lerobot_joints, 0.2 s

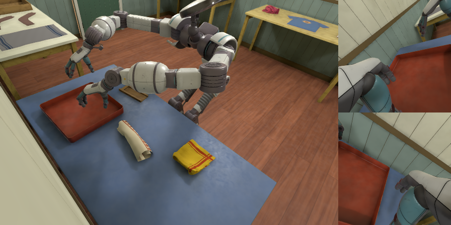R joints 122 62 -81 107 59 -67 50, 824 -317 127, 8 0 -100, 100 -2 8, 119, tips 21 -14 152, 30 130 154, 6 131 154. L joints 143 34 -111 92 87 -36 24, 882 15 129, 11 -7 -99, -76 63 -13, 87, tips 21 -3 153, 30 -110 155, 6 -112 154. Torso joints 293. Base. Camera 1109 855 877, -49 -52 -70, -77 63 8
{"right_j1.pos": 121.9, "right_j2.pos": 62.2, "right_j3.pos": -80.7, "right_j4.pos": 106.7, "right_j5.pos": 59.3, "right_j6.pos": -67.3, "right_j7.pos": 50.1, "right_grip.pos": 100, "right_thumb_x.pos": 21.2, "right_thumb_y.pos": -13.6, "right_thumb_z.pos": 151.9, "right_index_x.pos": 30.0, "right_index_y.pos": 129.9, "right_index_z.pos": 153.5, "right_middle_x.pos": 5.7, "right_middle_y.pos": 130.6, "right_middle_z.pos": 154.4, "left_j1.pos": 143.1, "left_j2.pos": 33.8, "left_j3.pos": -111.4, "left_j4.pos": 91.6, "left_j5.pos": 86.8, "left_j6.pos": -36.4, "left_j7.pos": 24.1, "left_grip.pos": 73, "left_thumb_x.pos": 21.1, "left_thumb_y.pos": -3.3, "left_thumb_z.pos": 153.2, "left_index_x.pos": 29.9, "left_index_y.pos": -109.9, "left_index_z.pos": 154.8, "left_middle_x.pos": 5.9, "left_middle_y.pos": -112.5, "left_middle_z.pos": 154.4, "t1.pos": 293.3, "forward.pos": 0.0, "left.pos": 0.0, "turn_left.pos": 0.0}

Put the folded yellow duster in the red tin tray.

{"right_j1.pos": 122.3, "right_j2.pos": 57.8, "right_j3.pos": -81.1, "right_j4.pos": 108.5, "right_j5.pos": 56.8, "right_j6.pos": -70.8, "right_j7.pos": 55.9, "right_grip.pos": 100, "right_thumb_x.pos": 21.2, "right_thumb_y.pos": -13.4, "right_thumb_z.pos": 151.7, "right_index_x.pos": 30.0, "right_index_y.pos": 129.1, "right_index_z.pos": 153.7, "right_middle_x.pos": 5.8, "right_middle_y.pos": 130.8, "right_middle_z.pos": 154.4, "left_j1.pos": 143.1, "left_j2.pos": 40.2, "left_j3.pos": -110.6, "left_j4.pos": 95.3, "left_j5.pos": 93.6, "left_j6.pos": -37.1, "left_j7.pos": 11.8, "left_grip.pos": 57, "left_thumb_x.pos": 21.2, "left_thumb_y.pos": -14.3, "left_thumb_z.pos": 153.2, "left_index_x.pos": 29.9, "left_index_y.pos": -99.3, "left_index_z.pos": 154.8, "left_middle_x.pos": 5.9, "left_middle_y.pos": -101.5, "left_middle_z.pos": 154.4, "t1.pos": 292.4, "forward.pos": -0.2, "left.pos": 0.0, "turn_left.pos": 0.0}
